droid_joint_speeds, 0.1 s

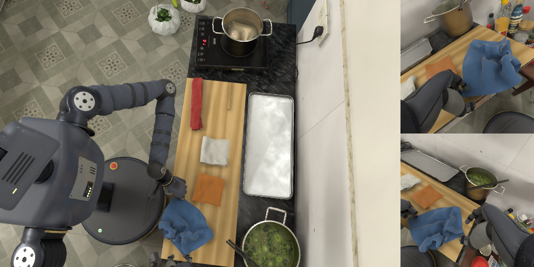R joints 102 74 -119 129 66 -42 64, 431 -212 919, -17 32 -93, 98 14 -14, 17, tips 15 25 125, 16 70 125, 7 43 74, -10 41 66, -21 39 60. L joints 53 34 -94 122 25 -71 92, 370 6 779, -21 -23 -95, -97 17 17, 18, tips 15 -24 125, 15 -70 125, 7 -44 75, -10 -40 66, -22 -39 60. Torso joints 682. Base. Camera 484 -89 2007, -2 31 -95, 99 11 1

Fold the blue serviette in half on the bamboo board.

[0.00, 0.00, 0.00, 0.00, 0.00, 0.00, 0.00, 0.83, 0.000, 0.000, 0.000, 0.000, 0.000, 0.000, 0.000, 0.000, 0.000, 0.000, 0.000, 0.000, 0.000, 0.000, 0.000, -0.05, 0.08, -0.02, 0.12, -0.08, -0.03, 0.03, 0.81, 0.000, 0.000, 0.000, 0.000, 0.000, 0.000, 0.000, 0.000, 0.000, 0.000, 0.000, 0.000, 0.000, 0.000, 0.000, 0.000, 0.000, 0.000, 0.00]
